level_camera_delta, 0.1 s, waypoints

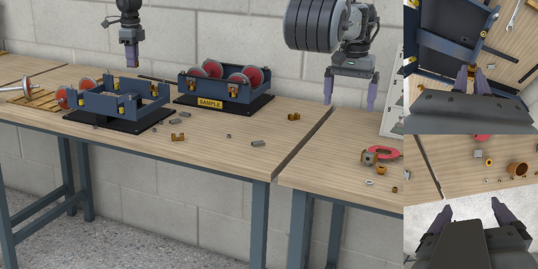R 363 428 1211, 0 100 0, 88 0 -48, 94. L -244 468 1762, 0 100 -1, 29 0 96, 19. Base. Camera 638, 0 39 92, 100 0 0

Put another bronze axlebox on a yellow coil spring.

R499500500500500501500 L451502533501513500496 B500500500
